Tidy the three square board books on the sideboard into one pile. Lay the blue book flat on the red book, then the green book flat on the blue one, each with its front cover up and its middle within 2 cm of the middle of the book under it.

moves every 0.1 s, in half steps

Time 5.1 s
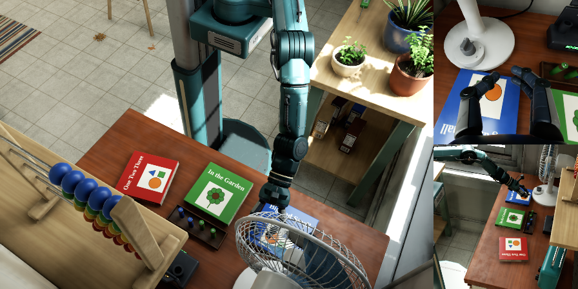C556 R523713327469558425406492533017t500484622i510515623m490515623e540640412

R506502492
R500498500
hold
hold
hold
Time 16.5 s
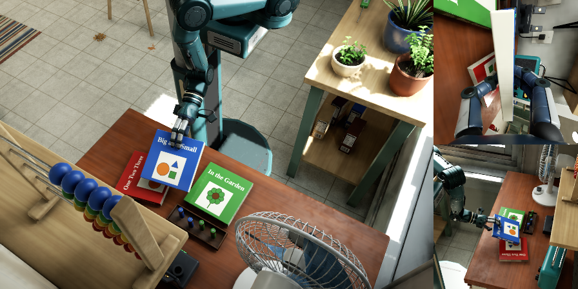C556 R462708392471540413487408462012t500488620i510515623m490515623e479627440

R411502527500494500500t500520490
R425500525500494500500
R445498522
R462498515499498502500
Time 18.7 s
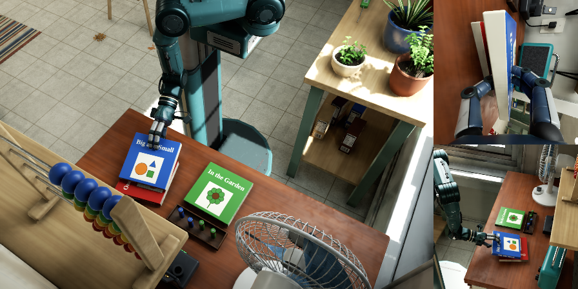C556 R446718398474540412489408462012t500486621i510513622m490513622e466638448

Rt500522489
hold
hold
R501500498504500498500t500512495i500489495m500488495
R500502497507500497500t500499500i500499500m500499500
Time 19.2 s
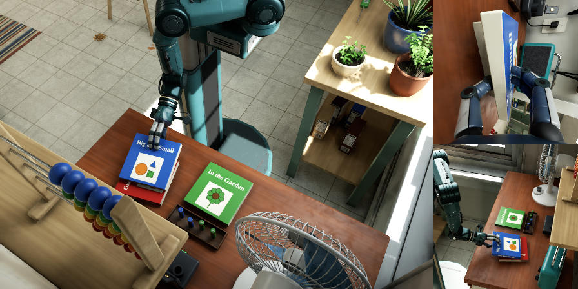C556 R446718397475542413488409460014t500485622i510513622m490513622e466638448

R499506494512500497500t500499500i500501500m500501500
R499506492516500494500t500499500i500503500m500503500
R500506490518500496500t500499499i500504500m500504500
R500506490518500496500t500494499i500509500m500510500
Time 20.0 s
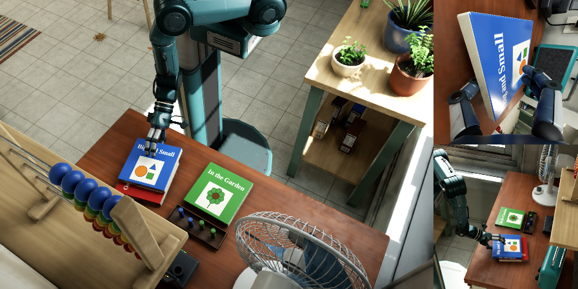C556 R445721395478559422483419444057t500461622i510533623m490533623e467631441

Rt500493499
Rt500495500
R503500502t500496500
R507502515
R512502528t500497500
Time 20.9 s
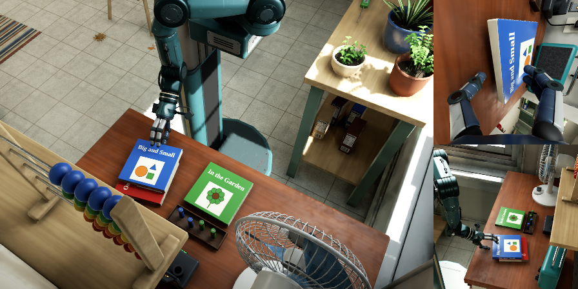C556 R448720404478559422483419444060t500460622i510534623m490534623e467630449

R499478494t500503500
R493482475t500504500
R489490460t500504500
R488496455
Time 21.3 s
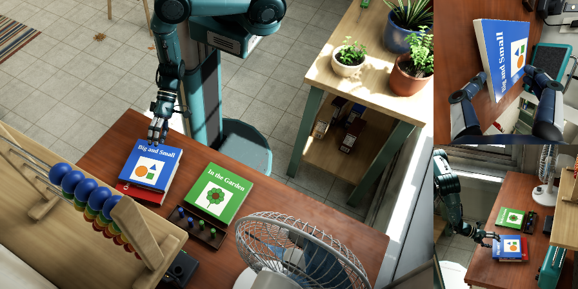C556 R447717400478559422483419444057t500462622i510534623m490534623e468627445

R489500460
R492500467t500502500
R494498478
R498498486t500502500
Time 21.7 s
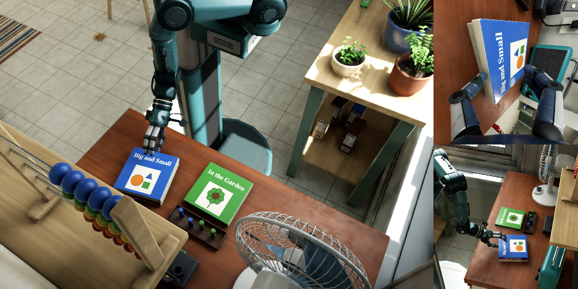C556 R445717393478559422483419444057t500463622i510534623m490534623e468627440

hold
Rt500503500
R500500500
Rt500503499
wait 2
R504484505499504494500t500501500
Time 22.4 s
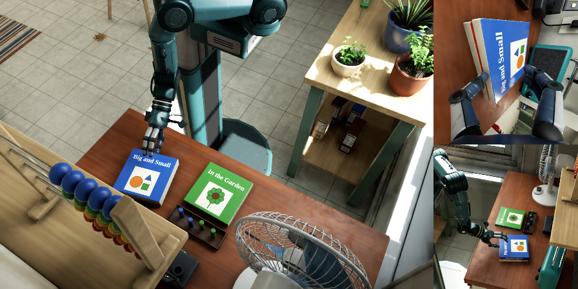C556 R444717392478559422483419444055t500465622i510534623m490534623e468627439

R506470509497510490500
R511462508496516485500t500499500
R516462504494520481500
R524468498494524478500
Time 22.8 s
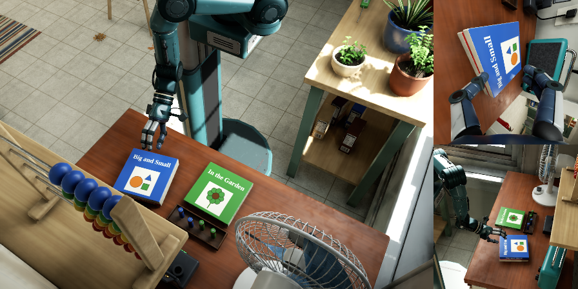C556 R446710394476559423472420447054t500466622i510534623m490534623e471620440

R529474491492524477500
R533480485492524477500
R533484482492524477500
R535488478493526475500
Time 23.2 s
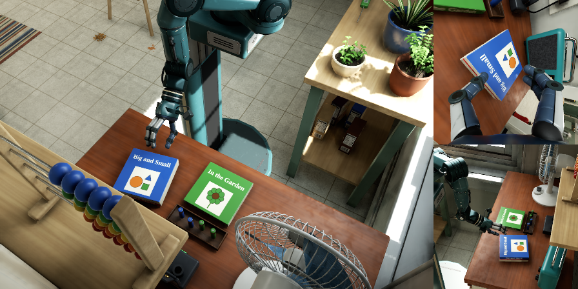C556 R453705391472560425447425460055t500465622i510534623m490534623e476614436

R536490477493526475500
R539494474492524477500
R539494474492524477500
R539496474490524476500
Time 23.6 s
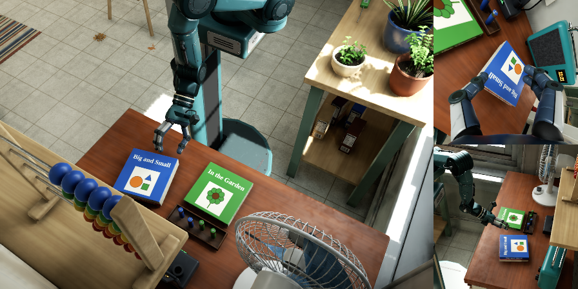C556 R460704386469561427428435476055t500465622i510534623m490534623e482612429

R538498471490524476500
R538500468492526477500
R539502466493526475500
R537504465493524475500
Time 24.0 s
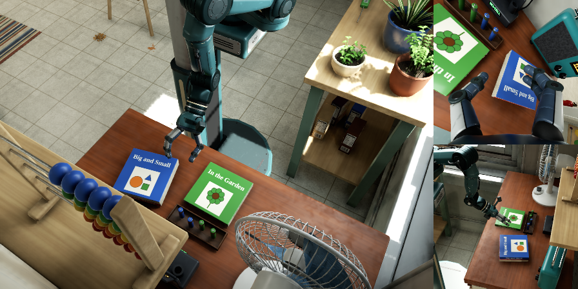C556 R468704380467562429416447492055t500465622i510534623m490534623e491611422

R536504464492524477500
R535508461492524477500
R536510460492524477500
R536512457493526475500
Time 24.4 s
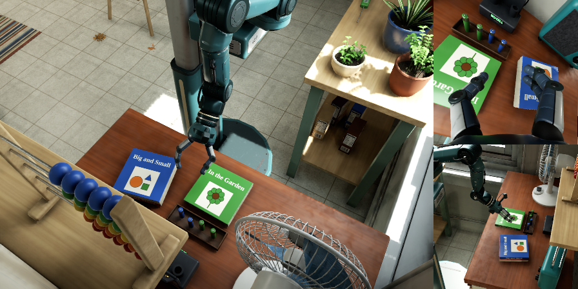C556 R476706370466565432407465513055t500465622i510534623m490534623e500612415

R535514454493526475500
R535516454492524477500
R534514456494524478500
R531512461495520479500
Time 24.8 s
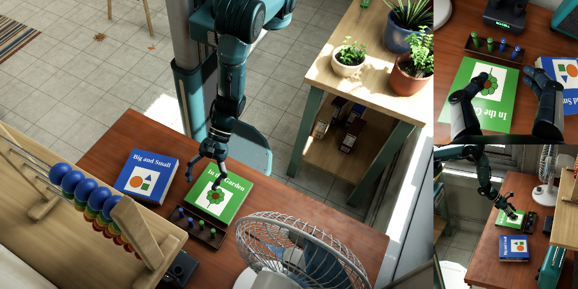C556 R484709360465568435407483532055t500465622i510534623m490534623e509615409

R526510467494518484500
R519508477495514487500
R513506485497510490500
R505502494
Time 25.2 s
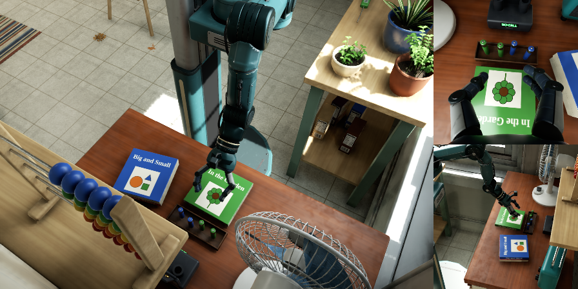C556 R489711354465569437410494543055t500465622i510534623m490534623e514617406

hold
hold
hold
R499498502498500499500
R498498503
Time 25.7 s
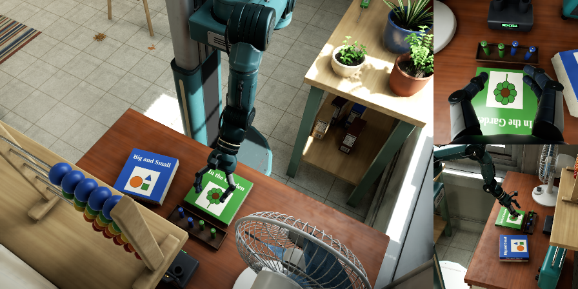C556 R489711354465569437410494543055t500465622i510534623m490534623e514617406

R498500503500500500500
R498500503
hold
hold
R493518490
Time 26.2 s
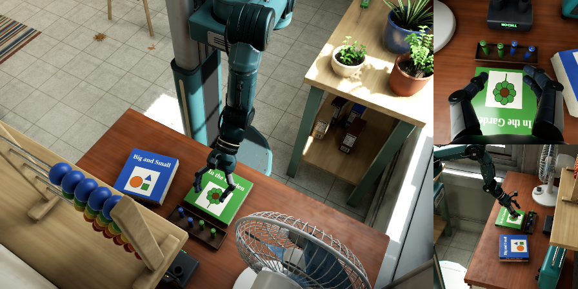C556 R488711354465569437410494543055t500465622i510534623m490534623e514617406

R485538477
R479548470
R479548470
R482540477
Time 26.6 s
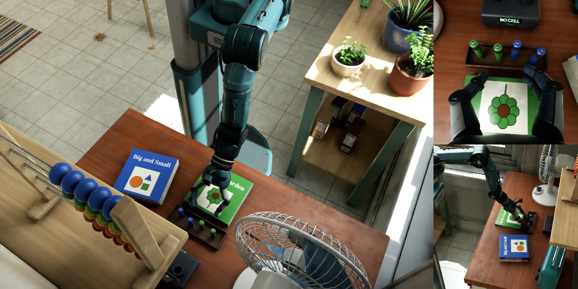C556 R484722348465569437410494543055t500465622i510534623m490534623e511627401

R489528487
R503514507
R516504526
R528502547t500499501
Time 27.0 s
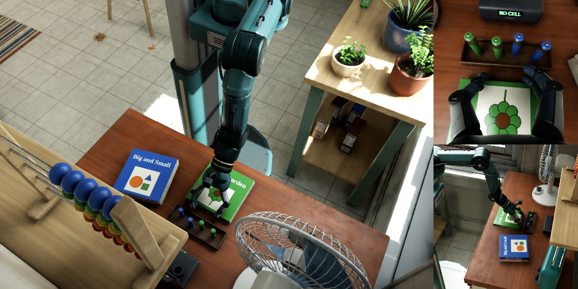C556 R485725348465569437410494543055t500465622i510534623m490535623e510631401

R535502557
R539502565
R539502565
R536502560
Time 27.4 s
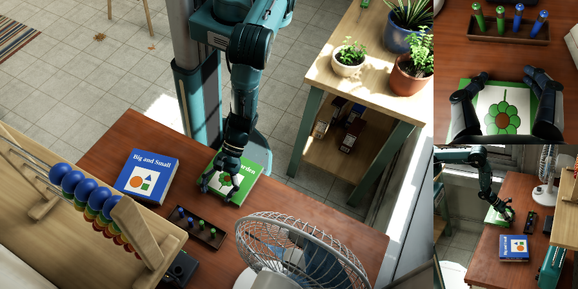C556 R493725362465569436410494543055t500465622i510534623m490535623e514629404

R530498551502500501500
R524480539504494508500t500499500
R518458530506488516500
R518452533508486523500
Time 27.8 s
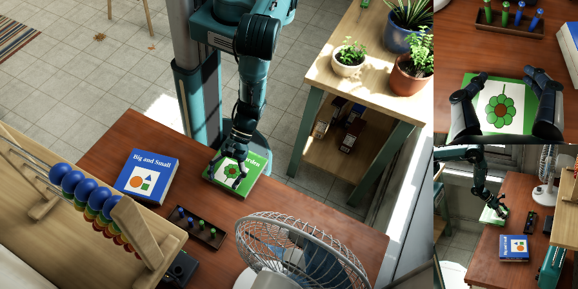C556 R498719370463568436408486537056t500464623i510534623m490535623e518624406

R522458541510482527500
R526470546509480529500e532482523
R529480548508480530500
R531486552509480531500
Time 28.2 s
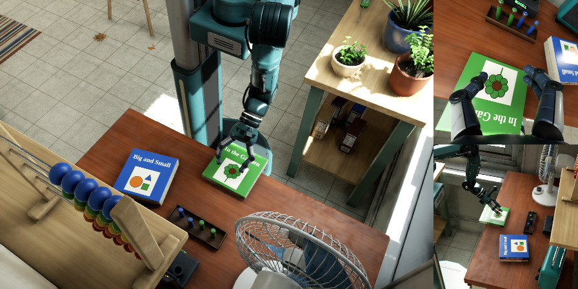C556 R504713380459564435409464522056t500464623i510534623m490535623e525620410

R531488552511480530500
R530490551511482530500
R530490551509482531500
R531490552511480530500
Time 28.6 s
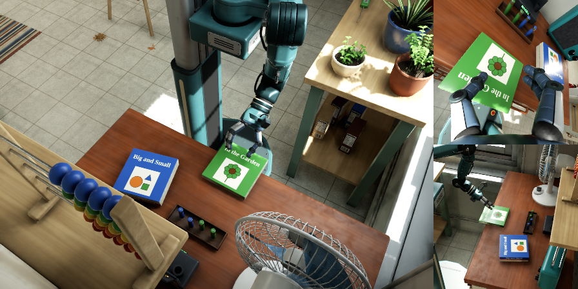C556 R511711391454559433418443506056t500464623i510534623m490535623e533622413

R531490552511480530500
R529490548509480529500
R528494547509480529500
R522504541508480530500
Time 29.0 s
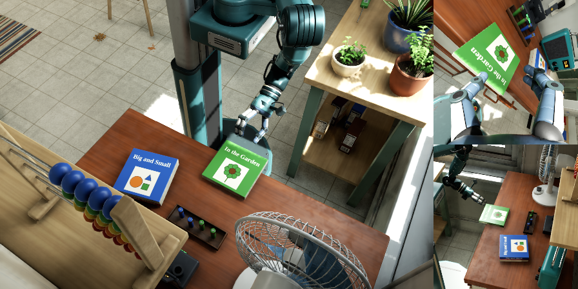C556 R516709400453554430431428491056t500464623i510534623m490535623e543626416

R518514533509482531500
R511528523511482530500
R505540511511480530500
R499552502509480529500
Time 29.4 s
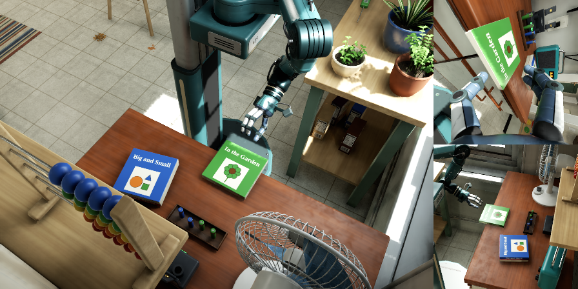C556 R519716405451547426454414476056t500464623i510534623m490535623e550637419

R495556497510482527500
R494554495510482524500
R495546497508484520500
R497534498506488516500
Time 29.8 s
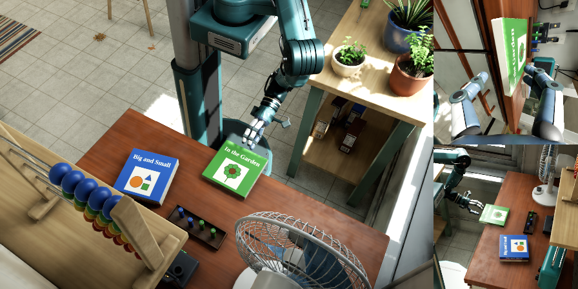C556 R519727404452543423474410466056t500464623i510534623m490535623e549652419

R496524499505492511500
R496512499504496505500
R497504500
R498500499500500500500
hold
